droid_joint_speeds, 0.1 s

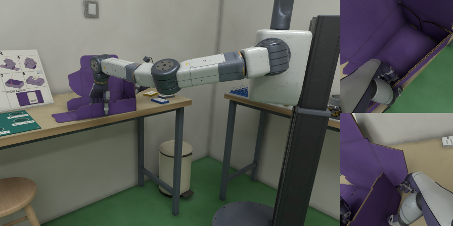R joints 67 22 -76 82 28 -51 122, 711 22 872, 32 72 -62, 87 -48 -12, 67, tips 7 8 124, 21 89 126, 4 89 125, -13 89 122, -28 92 108. L joints 75 19 -61 40 70 -79 -26, 711 211 835, -25 24 -94, -70 63 34, 0, tips 16 -39 122, 21 -54 121, 5 -54 121, -13 -59 120, -28 -59 109. Torso joints 612. Camera 89 1115 1186, 32 -90 -31, -94 -34 3

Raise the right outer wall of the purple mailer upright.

[0.02, -0.01, -0.08, 0.02, -0.22, -0.05, 0.19, 0.12, 0.020, -0.076, -0.008, 0.000, 0.066, 0.001, 0.000, 0.065, 0.001, 0.000, 0.062, -0.009, 0.000, 0.054, -0.023, 0.01, 0.00, 0.00, 0.00, 0.00, -0.01, 0.00, 1.00, 0.000, 0.000, 0.000, 0.000, 0.000, 0.000, 0.000, 0.000, 0.000, 0.000, 0.000, 0.000, 0.000, 0.000, 0.000, -0.004]
